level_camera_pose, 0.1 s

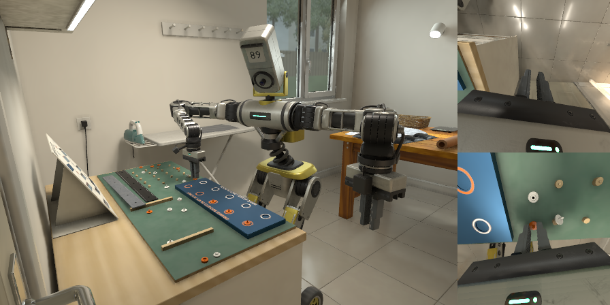R -171 415 1224, -1 100 0, -70 -1 71, 14. L 302 313 564, 0 100 0, 42 0 -91, 14. Base. Camera 1245, -1 25 97, 100 4 0
R457604556499600500430499571014 L575578391500600500542500409014 B500500500

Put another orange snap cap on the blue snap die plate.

hold
